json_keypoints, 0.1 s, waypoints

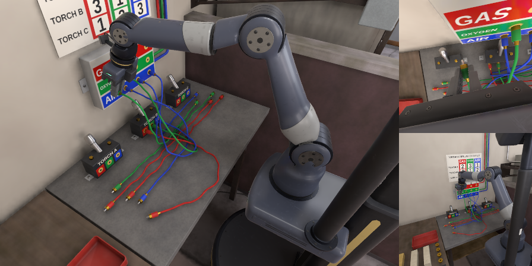R 654 156 276, 36 5 -93, 14 -99 0, 15. Base. Camera 88 620 748, 35 -63 -69, -86 -51 3
{"arm": {"points": [611.3, 149.9, 387.7, 651.5, 173.6, 275.7, 656.4, 139.1, 275.6]}, "base": [0.0, 0.0, 0.000]}

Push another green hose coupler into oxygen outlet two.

{"arm": {"points": [616.6, 90.3, 395.9, 657.8, 106.0, 283.8, 660.4, 86.2, 283.8]}}
